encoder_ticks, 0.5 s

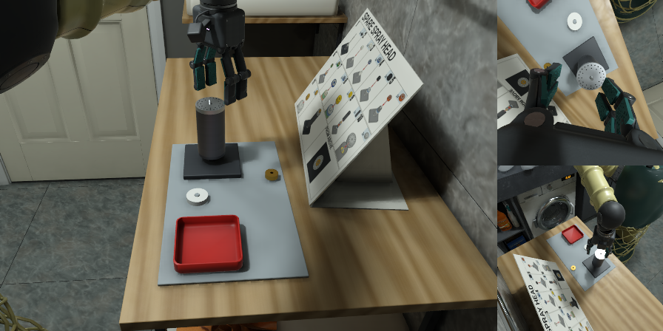R joints 128 3 73 84 -50 -82 31, 662 232 191, 0 1 -100, -66 75 0, 72. Torso joints 425. Camera 644 -502 540, 8 80 -59, 100 -9 2
3504,2085,2876,3004,1475,1116,2399,72,425

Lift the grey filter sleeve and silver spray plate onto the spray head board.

3518,2077,2869,3029,1491,1140,2497,72,424
